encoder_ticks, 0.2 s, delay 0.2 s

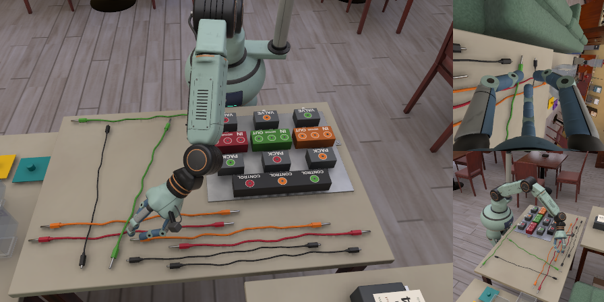R joints 3 50 74 109 -41 -26, 694 -194 120, 39 -65 -65, -36 -76 55, 19, tips 0 -18 147, 15 9 146, -15 9 146. Torso joints 283. Base. Camera 1077 28 884, -65 -1 -76, -3 100 1
2081,2611,2893,3284,1578,1753,19,0,-18,147,15,9,146,-15,9,146,283,0,0,2048

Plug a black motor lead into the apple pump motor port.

2072,2744,2668,3391,1457,1849,20,0,-18,146,15,9,146,-16,9,146,283,0,0,2048
